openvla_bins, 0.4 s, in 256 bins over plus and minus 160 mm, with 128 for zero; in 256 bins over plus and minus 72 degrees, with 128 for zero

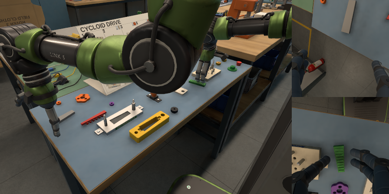R 262 -93 849, -1 83 55, -53 46 -71, 41, tips 0 -29 145, 12 28 147, -12 28 147. L -322 59 558, -42 62 66, 77 63 -10, 126, tips 0 75 145, 12 -74 147, -12 -74 147. Base. Camera 449, 0 -83 -56

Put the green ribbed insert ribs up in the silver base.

128 142 138 128 128 128 32 128 142 124 128 116 126 128 116 126 128 128 128 128 128 128 255 128 128 128 128 128 128 128 128 128 128 128 128
